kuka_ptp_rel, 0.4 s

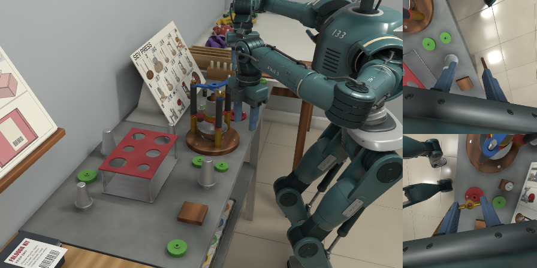R joints 92 49 -78 122 100 -92 -16, 370 -144 223, 0 15 -99, 100 0 0, 39. L joints 101 56 -91 114 99 -95 -87, 410 234 222, 0 0 -100, -57 82 0, 50. Torso joints 386. Base. Camera 598 1271 828, -5 -85 -53, -100 6 1

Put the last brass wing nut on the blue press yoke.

R: PTP_REL {A1 7.56, A2 -14.34, A3 -1.36, A4 -11.45, A5 0.22, A6 -2.49, A7 31.81}
R: GRIP(31.0)
L: PTP_REL {A1 0.11, A2 -0.01, A3 0.06, A4 -0.01, A5 0.11, A6 -0.11, A7 0.02}
SET_torso({t1 -0.9})
